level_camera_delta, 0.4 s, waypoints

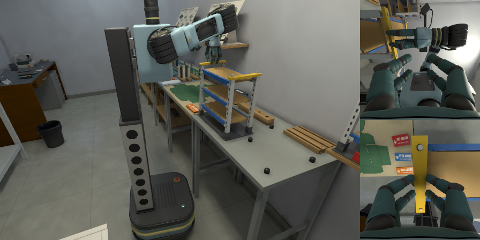R 186 226 1148, 1 100 0, 36 0 -93, 18, tips 18 -17 130, 19 18 130, -19 18 130, -19 -16 130. L 103 130 1253, 35 1 -94, -2 -100 -2, 31, tips 19 23 131, 19 -23 131, -19 -23 131, -19 23 130. Base. Camera 1350, -2 47 88, 100 3 0

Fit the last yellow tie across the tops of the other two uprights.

R500510499500500500485t500506498i500489496m500488496r500511496 L500500500500500500499i500499500m500500500r500501500 B500500500
